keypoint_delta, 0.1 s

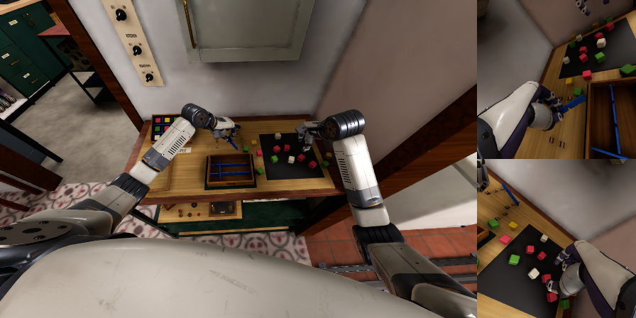R 259 490 424, 0 100 0, -4 0 100, 21, tips 15 21 124, 16 72 125, 6 44 75, -10 40 66, -21 39 59. L -44 547 504, 7 100 5, -79 9 -61, 0, tips 15 -40 124, 23 -54 125, 6 -54 125, -10 -42 56, -22 -41 51. Base. Camera 643, 0 81 58, 100 0 0

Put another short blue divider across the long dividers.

R500500500500500505500500496t500500500i500500500m500500500r500500500l500500500 L501500466500500498504500492t501491497i499504499m499503499r500500500l500500500 B500500500
